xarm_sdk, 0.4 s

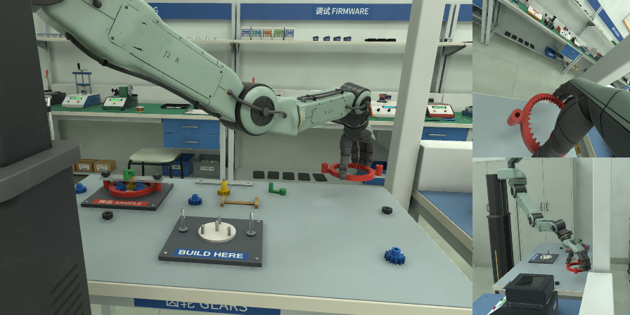R 645 -577 93, 1 -1 -100, 86 -50 2, 115, tips 19 -17 145, 27 131 146, 5 131 148, -16 125 145. Base. Camera -361 -301 415, 96 8 -29, 8 -100 2
arm.set_servo_cartesian([644.9, -577.1, 92.7, 179.1, 0.1, 59.7])
arm.set_gripper_position(850)
arm.move_thumb(19.4, -17.4, 145.1)
arm.move_index(27.4, 131.1, 146.0)
arm.move_middle(5.2, 131.0, 147.7)
arm.move_ring(-16.1, 125.0, 145.5)
base.move(0.0, 0.0, 0.0)

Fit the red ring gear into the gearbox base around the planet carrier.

arm.set_servo_cartesian([646.0, -577.2, 94.0, 179.1, 0.1, 59.7])
arm.set_gripper_position(843)
arm.move_thumb(17.0, -6.9, 147.3)
arm.move_index(27.4, 120.1, 149.1)
arm.move_middle(5.4, 123.9, 148.4)
arm.move_ring(-15.7, 122.2, 146.1)
